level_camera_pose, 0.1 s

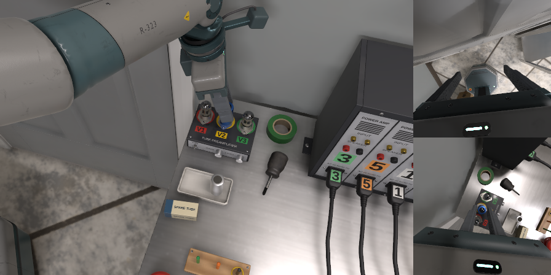R 53 565 391, 26 97 -1, 0 -1 -100, 31. L -560 348 577, 0 100 0, 91 0 -42, 128. Camera 652, 2 87 50, 100 -3 0
R513641348526597499500499400031 L360587394500600500591500458128

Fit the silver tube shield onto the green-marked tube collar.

R513639348526597499500499400039
